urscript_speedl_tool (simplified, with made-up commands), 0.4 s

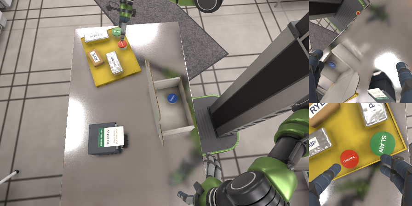R -158 678 633, -27 96 -9, -5 8 100, 71, tips 0 -45 146, 12 44 147, -12 43 147. L 131 562 -31, -2 94 34, -64 25 -73, 126, tips 0 75 145, 12 -74 147, -12 -74 147. Base. Camera 764, 0 94 35, 100 -1 0

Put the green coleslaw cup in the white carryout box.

right: speedl(in_tool([0.055, 0.068, 0.016, 0.03, -0.01, 0.04]), a=5)
right: rq_move(111)
right: set_thumb([0.000, 0.000, 0.000])
right: set_index([0.000, 0.000, 0.000])
right: set_middle([0.000, 0.000, 0.000])
left: speedl(in_tool([-0.001, -0.001, 0.000, 0.00, 0.00, 0.00]), a=5)
left: rq_move(0)
left: set_thumb([0.000, 0.000, 0.000])
left: set_index([0.000, 0.000, 0.000])
left: set_middle([0.000, 0.000, 0.000])
set_base([0.000, 0.000, 0.000])
